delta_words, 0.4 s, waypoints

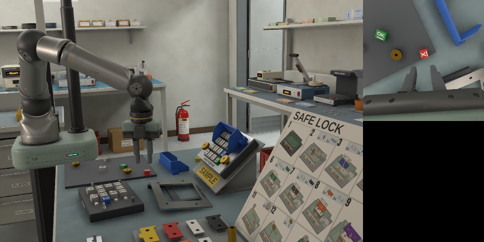R -128 363 1124, 0 100 0, 100 0 -10, 27. Base. Camera 428, -1 21 98, 100 3 0

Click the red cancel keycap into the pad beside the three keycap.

R right 7 down 26 away 23 ccw 8 B500500500
